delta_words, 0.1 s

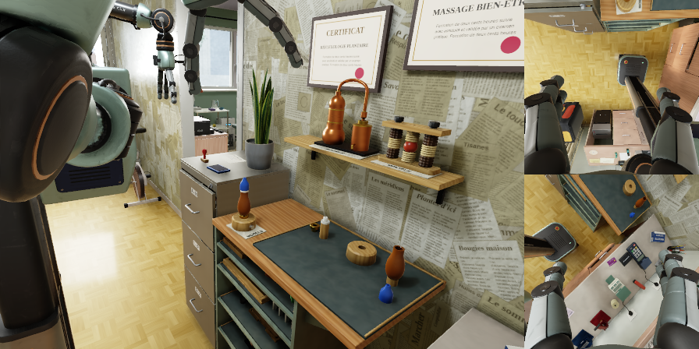R -27 0 452, 31 90 30, 95 -31 -7, 126, tips 0 -75 146, 12 74 147, -12 74 147. L -320 99 1081, 0 100 0, 50 0 -86, 126, tips 0 75 145, 12 -74 147, -12 -74 147. Base. Camera 1497, 1 32 95, 100 -4 0

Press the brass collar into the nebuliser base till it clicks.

R right 1 L right 1 B514494429
